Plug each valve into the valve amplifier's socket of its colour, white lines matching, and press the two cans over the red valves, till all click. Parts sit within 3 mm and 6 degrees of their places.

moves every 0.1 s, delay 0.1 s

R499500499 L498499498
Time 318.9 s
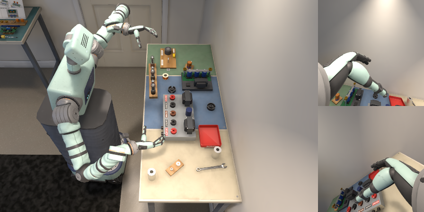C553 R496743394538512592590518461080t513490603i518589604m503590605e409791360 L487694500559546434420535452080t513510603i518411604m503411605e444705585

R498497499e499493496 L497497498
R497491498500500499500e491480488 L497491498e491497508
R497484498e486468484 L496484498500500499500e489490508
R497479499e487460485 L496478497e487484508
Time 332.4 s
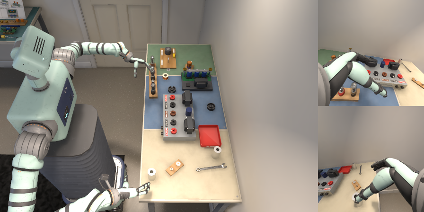C553 R479749338528558577594500466080t513490603i518589604m503590605e377740287 L479749495531558424407500462080t513509604i518412605m503411605e375742540

L499513524499484499500t500485501i500514501m500512500
L498515528499483499500t500487500i500512500m500512500
L498515529499482499500t500488500i500511500m500512500
L499515529499481499500t500486499i500509499m500506499
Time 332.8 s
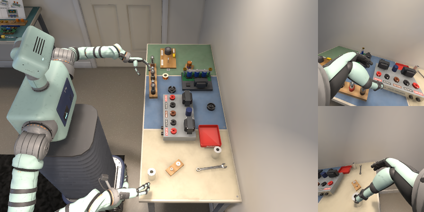C553 R479749337528557577594500466080t513490603i518589604m503590605e377740287 L479755507549556433419500441054t513494605i518428606m503426605e368748535

L500515528500481499500t500498500i500501500m500501500
L500515527500481499500t500496500i500503500m500502500
L499515527499481499500t500502500i500499500
L499516528499481500500i500501500m500503500
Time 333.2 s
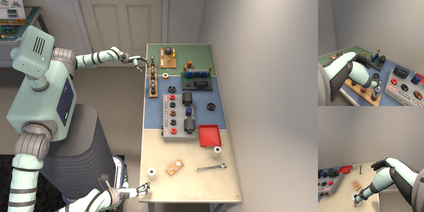C553 R479749337528557577594500466080t513490603i518589604m503590605e377740287 L479760518565554447436500423043t513487604i518433605m503430605e365758525

L500516528500481499500
L501515527500481499500
L500515528500481499500
L500515528500481499500
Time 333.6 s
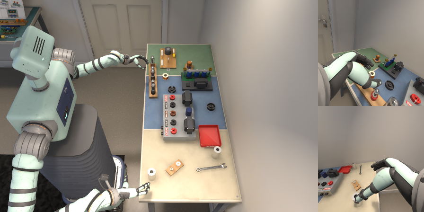C553 R479749337528557577594500466080t513490603i518589604m503590605e377740288 L479766531578553466461500408042t513488604i518434605m504433605e366768513

L501515528500481499500
L502515528500481499500
L501515527500481499500
L501515526500481499500
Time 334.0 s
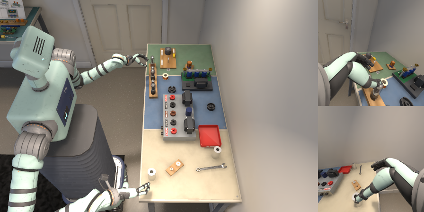C553 R479749337528557577594500466080t513490603i518589604m503590605e377740288 L479773546585551492491500400042t513488604i518434605m504433605e373775502

L502514525500482499500
L502511519501486499500e518504489
L501507512501491499500e510501497
L500503507e506500499
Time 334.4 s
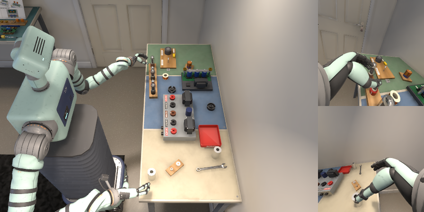C553 R479749337528557577594500466080t513490603i518589604m503590605e377740287 L480778556586550512514500401042t513488604i518434605m504433605e382778494

L500501502500498500500e503500499
L500501500
hold
hold
hold
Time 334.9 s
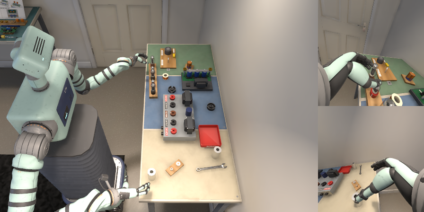C553 R479749337528557577594500466080t513490603i518589604m503590605e377740287 L480779557585550515517500401042t513488604i518434605m504433605e384778493

hold
L500501501
L500502502
L500503502
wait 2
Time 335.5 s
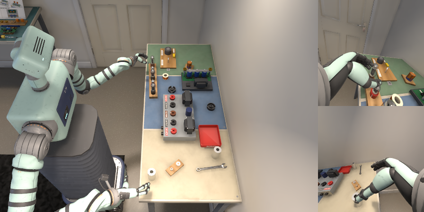C553 R479749337528557577594500466080t513490603i518589604m503590605e377740287 L480779558585550515517500401042t513488604i518434605m504433605e384778494

hold
L503509500
L507519499e501499503
L511526500e501498507
L512530501e506499504
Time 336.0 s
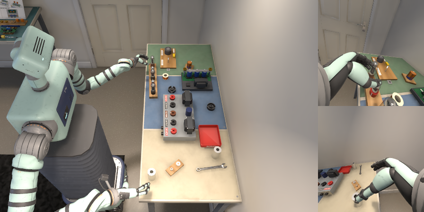C553 R479749337528557577594500466080t513490603i518589604m503590605e377740287 L481783558585550515517500401042t513488604i518434605m504433605e384778494

L512531501
L512529502
L509523502
L505516501
